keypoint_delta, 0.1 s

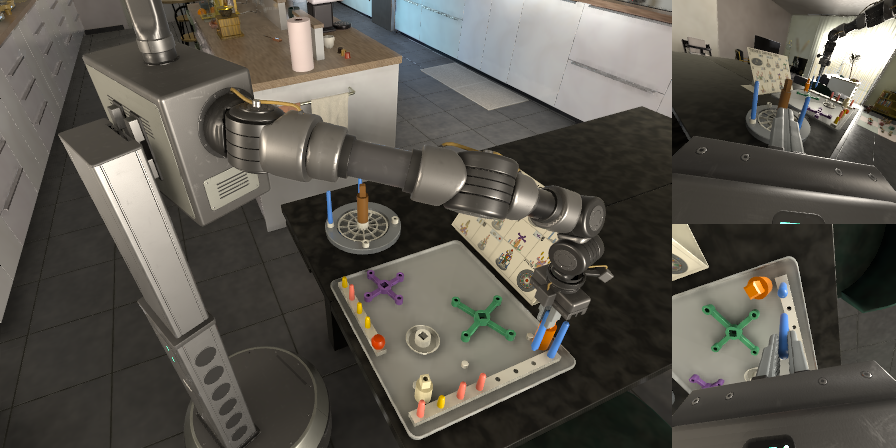R 432 777 578, 0 100 0, 33 0 -94, 12. L -186 765 1267, 88 0 -47, -47 0 -88, 0. Base. Camera 1753, -3 64 77, 100 5 0

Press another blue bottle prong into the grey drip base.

R480468541503499489495499512 L500500500498500497502500505
